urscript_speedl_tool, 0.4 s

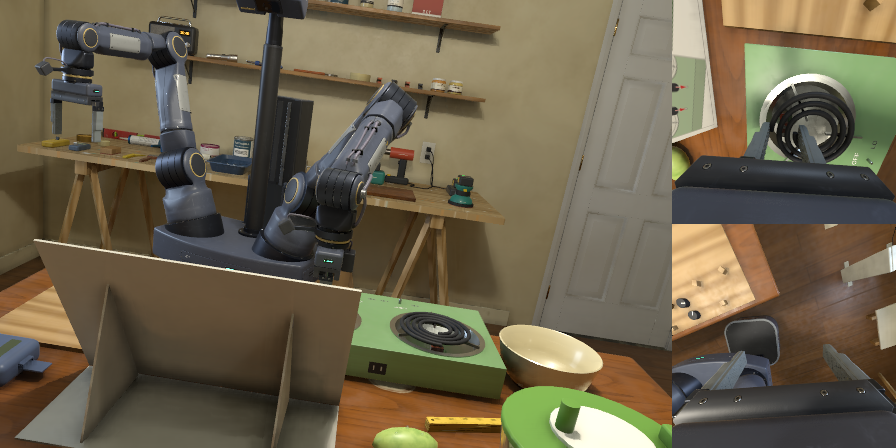R -605 190 1288, 0 100 0, -94 0 35, 110. L 31 393 922, 0 100 0, 7 0 100, 39. Base. Camera 502, 3 25 97, 99 -14 0

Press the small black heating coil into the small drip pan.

speedl(in_tool([0.000, 0.000, 0.000, 0.00, 0.00, 0.00]), a=5) # right
rq_move(0) # right
speedl(in_tool([0.000, 0.000, 0.008, 0.00, 0.00, 0.00]), a=5) # left
rq_move(255) # left
set_base([0.000, 0.000, 0.000])
